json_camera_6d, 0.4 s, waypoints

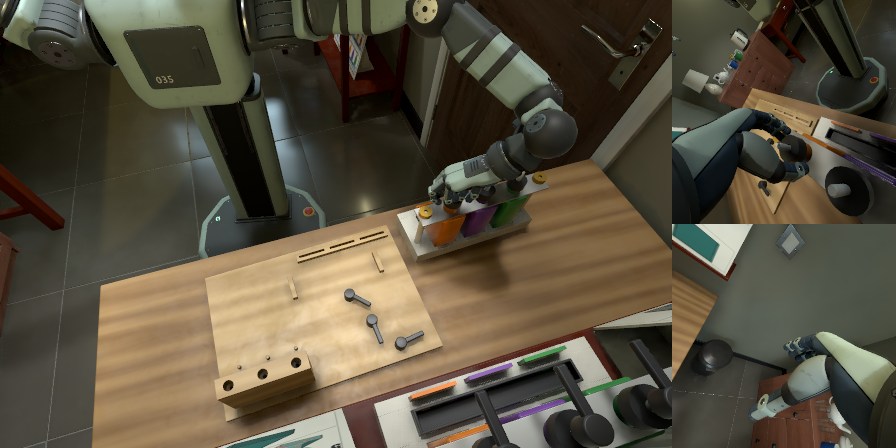R -618 -76 425, 4 54 84, -22 83 -52, 81, tips 13 -10 103, 18 89 104, 3 90 105, -11 90 102. L 223 -50 718, 4 54 84, 100 3 -7, 44, tips 13 -11 105, 20 -68 105, 5 -68 105, -8 -34 54. Base. Camera 1536, -3 -54 -84
{"right": {"position": [-0.618, -0.076, 0.425], "rotation": [0.975, 0.163, -0.150, -0.218, 0.825, -0.521], "gripper": 0.081, "thumb": [0.013, -0.010, 0.103], "index": [0.018, 0.089, 0.104], "middle": [0.003, 0.090, 0.105], "ring": [-0.011, 0.090, 0.102]}, "left": {"position": [0.223, -0.050, 0.718], "rotation": [0.061, -0.841, 0.537, 0.997, 0.031, -0.066], "gripper": 0.044, "thumb": [0.013, -0.011, 0.105], "index": [0.020, -0.068, 0.105], "middle": [0.005, -0.068, 0.105], "ring": [-0.008, -0.034, 0.054]}, "base": [0.000, 0.000, 0.000]}

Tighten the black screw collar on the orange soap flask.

{"right": {"position": [-0.618, -0.076, 0.425], "rotation": [0.975, 0.164, -0.150, -0.218, 0.825, -0.521], "gripper": 0.081, "thumb": [0.013, -0.010, 0.103], "index": [0.018, 0.089, 0.104], "middle": [0.003, 0.090, 0.105], "ring": [-0.011, 0.090, 0.102]}, "left": {"position": [0.221, -0.048, 0.717], "rotation": [-0.225, -0.817, 0.531, 0.974, -0.210, 0.089], "gripper": 0.044, "thumb": [0.013, -0.011, 0.105], "index": [0.020, -0.068, 0.105], "middle": [0.005, -0.068, 0.105], "ring": [-0.008, -0.034, 0.054]}, "base": [0.000, 0.000, 0.000]}
